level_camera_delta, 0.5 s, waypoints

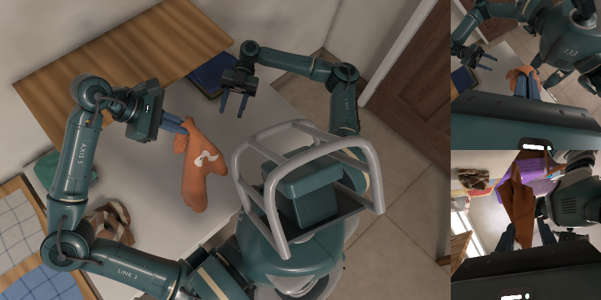R 22 845 536, -28 17 -94, 96 0 -29, 45. L -90 635 359, 71 70 4, -10 17 -98, 2. Base. Camera 1891, 1 90 43, 100 -1 0

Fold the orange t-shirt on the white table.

R493498490499492500497 L504509496499525502498 B500500500
